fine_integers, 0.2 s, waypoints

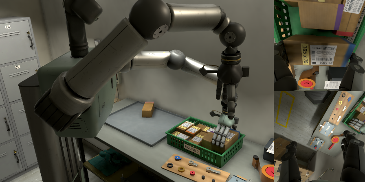R 560 0 477, 0 0 -100, 0 100 0, 126, tips 0 -75 145, 23 74 147, 0 74 147, -23 74 147. L 625 389 104, -1 2 -100, 57 82 1, 126, tips 0 90 135, 23 -90 136, 0 -90 136, -23 -89 136. Base. Camera 430 -842 869, -19 91 -37, 98 18 -7
56046,-46,47732,-6,-31396,35,12610,0,-7530,14509,2303,7363,14674,0,7363,14674,-2303,7363,14674,62477,38924,10376,-9327,-29879,-222,12610,0,9024,13488,2303,-8955,13586,0,-8961,13587,-2303,-8856,13631,0,0,0

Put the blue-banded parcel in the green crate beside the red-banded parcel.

56020,-34,47744,-7,-31406,18,12610,0,-7528,14510,2303,7360,14675,0,7360,14675,-2303,7360,14675,62311,39026,9998,-9326,-29894,-235,12610,0,8324,13911,2303,-8650,13764,0,-8759,13698,-2303,-8289,13930,9,-4,0
